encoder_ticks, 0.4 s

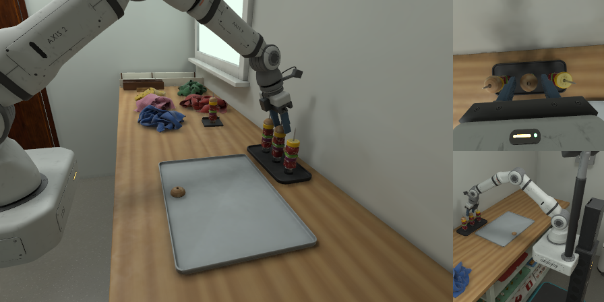R joints -12 46 76 -8 36 -165, 778 128 134, 38 0 -93, 2 -100 1, 54. Torso joints 543. Base. Camera 334 -575 412, 31 85 -42, 94 -33 4
1917,2569,2916,1960,2462,175,54,543,0,0,2048

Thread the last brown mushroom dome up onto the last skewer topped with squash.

1905,2498,2982,1906,2482,306,54,543,0,0,2048
